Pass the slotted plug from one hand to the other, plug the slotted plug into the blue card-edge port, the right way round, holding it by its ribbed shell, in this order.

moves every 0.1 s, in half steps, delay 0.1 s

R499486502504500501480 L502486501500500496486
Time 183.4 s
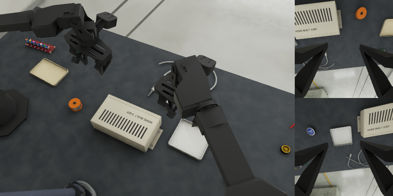C557 R510656333500600498417501556066 L444656379498600500418499557066

R497492514506502500500 L505488504495506496500
R491502533508506501500 L510492508489518496500
R483520564511516500500 L519498518477538493500
R473540595513524499500 L529500531465558490500
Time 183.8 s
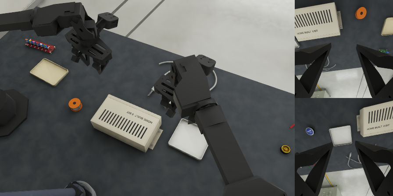C557 R509658335500600499419501558046 L445657379498600497422501562052

R466558618516530498500 L535500542453576483500
R463568631518534499500 L542498547445586476500
R460570639520536499500 L543496549442588466500
R461570642520536499500 L545494548441588455500
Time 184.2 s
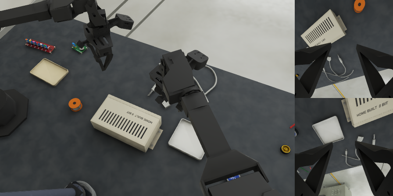C557 R505669353502600505430498572046 L450659386498596471458525587052

R460572633516532498500 L543494548443584443500
R462576616512528498500 L545494548443578432500
R470578585505520498500 L543492548448572421500
R481578553499512497500 L543490548451564412500
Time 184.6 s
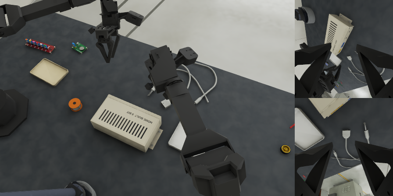C557 R499683373505599510445495584046 L456661393504581442514557581052

R491566529496506499500 L545490548459556404500
R496546516496502500500 L549490550464548397500
R496522509497500501500 L548490552470540391500
L546490553474532386500
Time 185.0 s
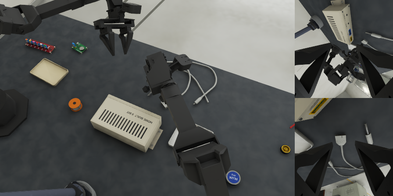C557 R498697377507600505448499586046 L463662401518559421568551553052

L544492552480522384500
L544496552484512384500
L545496550489502382500
L544492552496494380500
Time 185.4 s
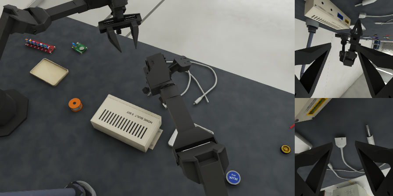C557 R498698377507600504448500585046 L470664409535531412593502537052

L540490550501486384500
L536490549504478392500
L530488544505478407500
L523482535506482427500
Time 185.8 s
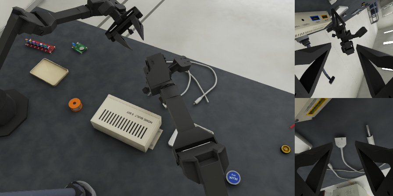C557 R498698377507600504448500585046 L476665417552504415572445541052

L514480523502490451500
L509476514
hold
hold
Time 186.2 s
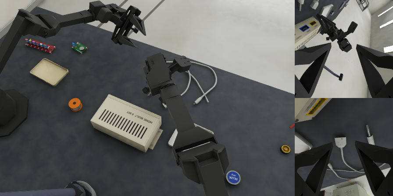C557 R498698377507600504448500585046 L478665420556492418554429544052

hold
R503472508507500505500
R506466507509500506500
R510478506507500509500
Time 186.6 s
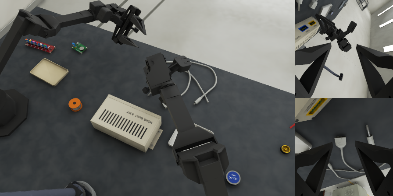C557 R497698377507600504448500585046 L478664420556491418554428544052

R514488503505500509500
R514506501503500508500
R513524499500500506500
R508520501500500504500
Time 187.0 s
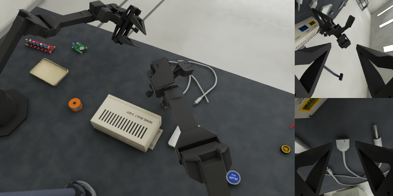C557 R500704376504600502448501585046 L478664420556491418554428544052

R503508503
R500502504
hold
hold
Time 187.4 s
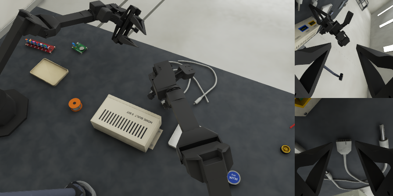C557 R500707376503600501448500585046 L478664421556491418554428544052

hold
R499492502503500499500
R497490503
R495490502503500497500
R493488501505500498474
hold
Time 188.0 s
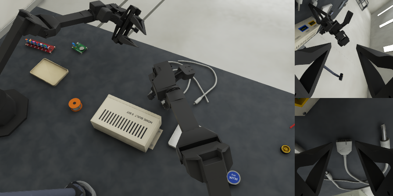C557 R500708376504600501448501585046 L478664421556491418554428544052

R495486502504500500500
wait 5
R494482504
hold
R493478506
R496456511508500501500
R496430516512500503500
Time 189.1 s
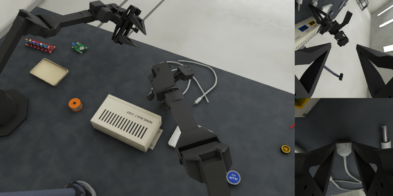C557 R500708375504600501448501585030 L478664421556491418554428544052

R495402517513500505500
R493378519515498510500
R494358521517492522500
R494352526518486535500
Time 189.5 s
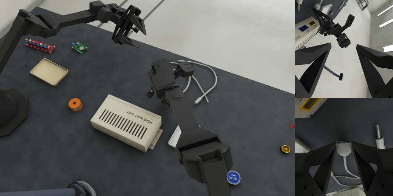C557 R499702376503600502447500585030 L478664421556491418554428544052

R496360533517478559500
R494374536518472578500
R491400538518472595500
R488418534517478604500
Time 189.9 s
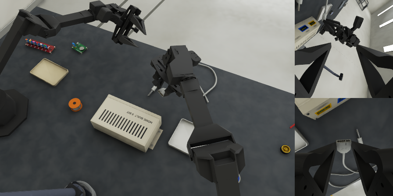C557 R498689379472596503439480577030 L478664421556491418554428544052

R481424536517490608500 L501474496502498494500
R478428534517502608500 L506464490503498493500
R476406533522518606500 L515452474506498491500
R479378537533532601500 L527438453509500488500
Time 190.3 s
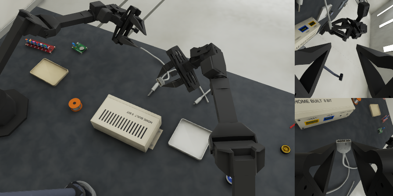C557 R496680384424564507457442570030 L479665420557491418553428545052

R482362540538552593500 L537430433510500487500
R486348542542566584500 L543428420
R490362541534578572500 L542436422507500488500
R496384537526582560500 L538442431
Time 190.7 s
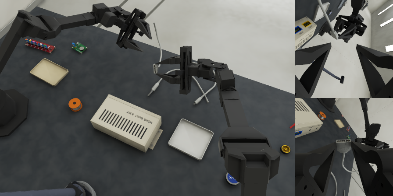C557 R493667390409518537510422561030 L484662411557492418552426543052

R497402529516572545500 L531444450
R499416519511556532500 L522444468
R503430510507534520500 L511446483
L505446493
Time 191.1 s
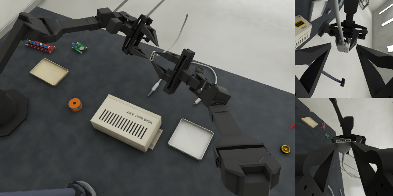C557 R492660395428496569548425545030 L490661403556492418552426542052

hold
hold
R502448494510502502500
R502448494
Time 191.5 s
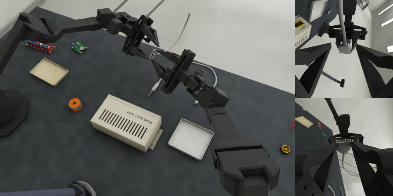C557 R493659396431495572552427544030 L490661403556492418552426543052

hold
hold
hold
hold
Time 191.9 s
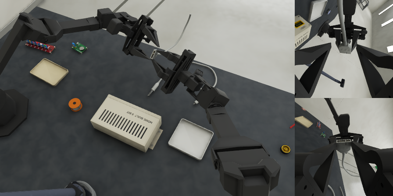C557 R493659396431494573552427544030 L490661403556492418552426543052

hold
hold
hold
hold
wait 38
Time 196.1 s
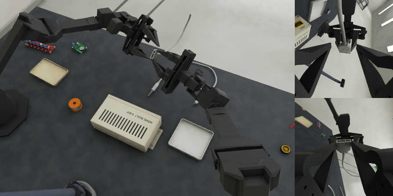C557 R493659396432494573552427543030 L490660403557492418551425542052

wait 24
L497456497500496494500
L495458496500490496500
L493456491499480497500
L492450488498472499500
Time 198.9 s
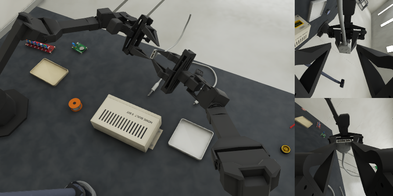C557 R493659396432494573552427543030 L490661403558492419551426544052

L495446485496468500500
L499446482496470500500
L503450482496476499500
L507454481499484497500
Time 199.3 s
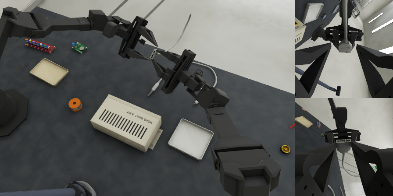C557 R493659396432494573552427543030 L489659401570492429547430554052

L512464487500490496500
L512472492
L509472495500498494500
L505472498
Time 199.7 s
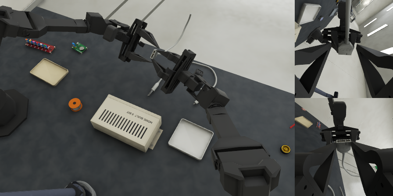C557 R493659396432494573552427543030 L491659399575493434544431558052

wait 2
L502464501502498494500
L502454501503498493500
L500446500504498491500
L501438498504500489500
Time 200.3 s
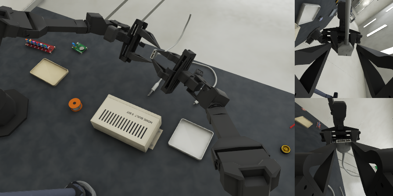C557 R493659396432494573552427543030 L492659399575493435544432558052

L499436497505500487500
L499436497505500487468
hold
L499442497
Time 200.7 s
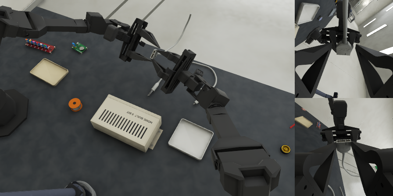C557 R493659396432494573552427543030 L492658399575493435544431558044

hold
hold
hold
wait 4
R500452496510500502517
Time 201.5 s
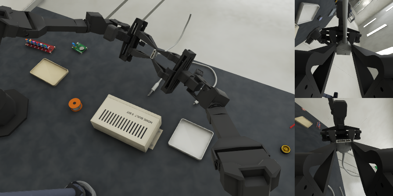C557 R493659396432494573552427543030 L492658399575493435544431558029

hold
hold
hold
R502454494
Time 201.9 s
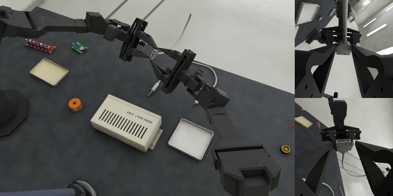C557 R493659396432494573552426543047 L492658399575492435544431558029

R506458491
R514460480508500501500
R529464466
R549460447509500499500 L499446497
R568454426 L497448497
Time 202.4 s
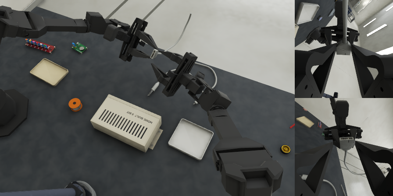C557 R495660393431495572552427544047 L492658399575492435544431558029

R584448409508500501500 L497462497507506494500
R595442398 L496486494511514500500
R597440392 L493506484520528510500
R593442391506500500500 L491530475531542519500
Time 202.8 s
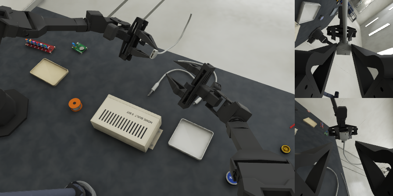C557 R508658380431494572552427544047 L491657398572495431547430554029

R581448401 L488542465543552526500
R562454421 L486544460553558530500
R539462445 L483548457562558533500
L481550456569554536500
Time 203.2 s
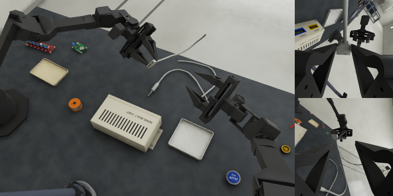C557 R521654366432494573553427543047 L489667393550522416570432523029

L480550458575546534500
L481550462580538532500
L484542465583530529500
L487528469589520525500
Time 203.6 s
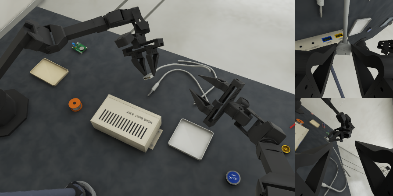C557 R522654364431494573552427544047 L486677387520563425583449480029

L488524470588512522500
L488530471584506523500
L490526477570504519500
L492532482552502516500
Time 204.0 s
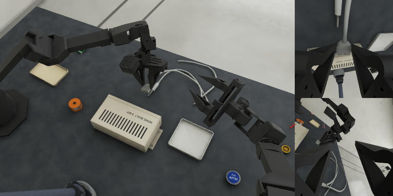C557 R522654364431494573552427544047 L483689381501591460588480456029

L494538489531500514500
L495546496516500513500
L496544499506500511500
L501526498504500506500
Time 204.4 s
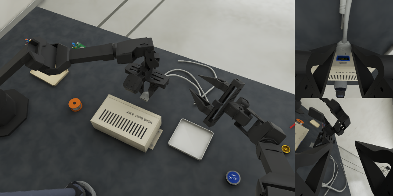C557 R522654364431494573552427544047 L482697378491597476589497454029

L503510497501500503500
hold
hold
hold
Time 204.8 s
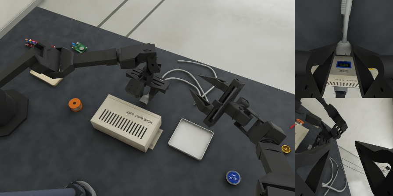C557 R522654364431494573552427544047 L481702378487596477589501454029

hold
L509466493499498491500
L509452488498498488500
L507446481496496488500
L505440476495496485500
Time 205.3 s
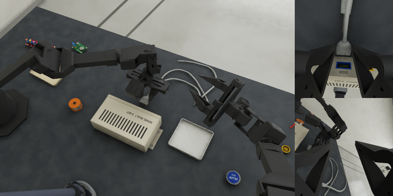C557 R522654364431494573552427544047 L481703378487596476589501454029

L502440473495494485500
L498448473494494487500
L497450475
L498452478496496490500
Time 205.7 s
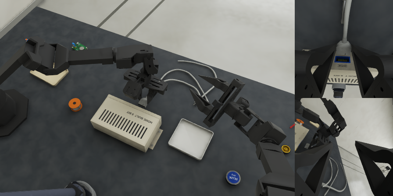C557 R522654364431494573552427544047 L480700374490596473590497457029

L501454481
L504456484
L505456487
L506456490
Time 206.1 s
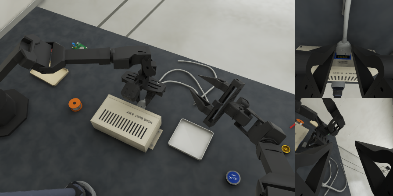C557 R522654364431494573552427544047 L478700372490595471591497458029

hold
L507456492
hold
hold
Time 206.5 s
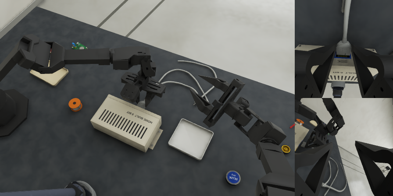C557 R522654364431494573552427544047 L478700371490595471591497458029

L507456494
L504456491
L502456490
L503456488
L504458484
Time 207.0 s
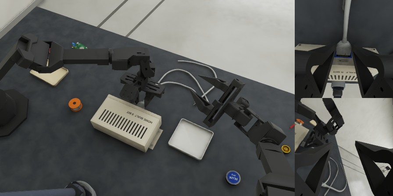C557 R522654364431494573552427544047 L477700371490595471591497458029

L504458478499502491500
L498458456499506491500
L492458428496512494500
L488460400495518496500
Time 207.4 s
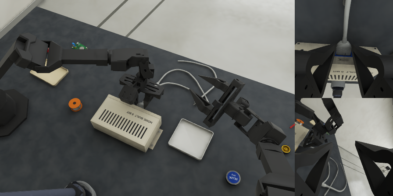C557 R522654363431494573552427544047 L477700370491595471591497459029

L481460374492526499500
L476462350492532499500
L471462329491536501500
L469462320489538500500
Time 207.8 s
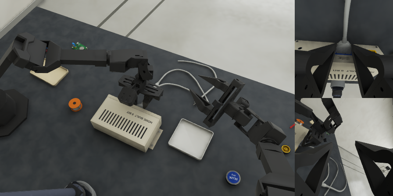C557 R522654363431494573552427544047 L476700368490595472591497459029

L465464312488538502500
R500482500504500500500 L506478500500500494500
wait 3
L507476499
L509476506
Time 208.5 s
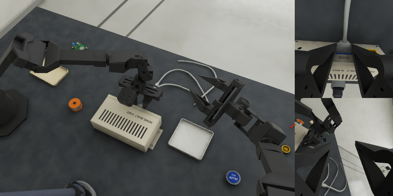C557 R522654363431494573552427544047 L476700368491595472591497459029

L508476518500496494500
L510474523
L509474525
hold
hold
L508476512
L507476503500500496517
L506476500
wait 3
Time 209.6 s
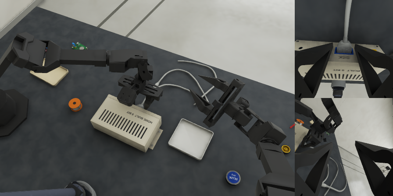C557 R522654363431494573552427544047 L476700368490595472591497459046

L509468504500500494500
L512456509
L515428517501500492500
L512404524502498490500
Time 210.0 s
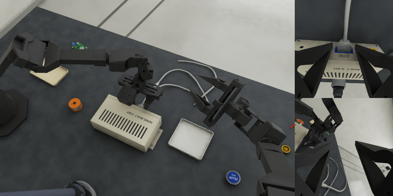C557 R522654363431494573552427544047 L476699368490595472591497458046

L497392533501498492500
L481384538
L471370540501500492500
L469368539
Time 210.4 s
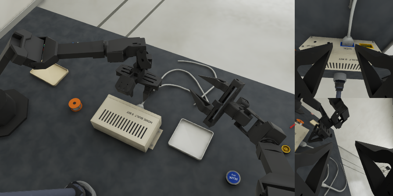C557 R522654363431494573552427544047 L475689373490595472591498459046

L472386532501500492500
L482402523500500489500
L495422513
L500438506
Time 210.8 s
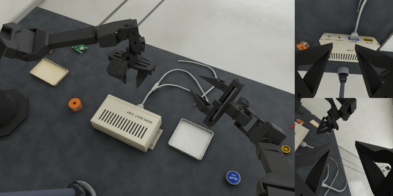C557 R522654363431494573552427544047 L470677378489595471591498459046

hold
L503452499
hold
hold
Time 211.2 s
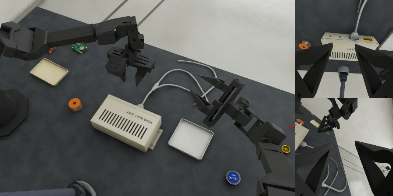C557 R522654363431494573552427544047 L470676378489595471591498459046

hold
hold
hold
hold
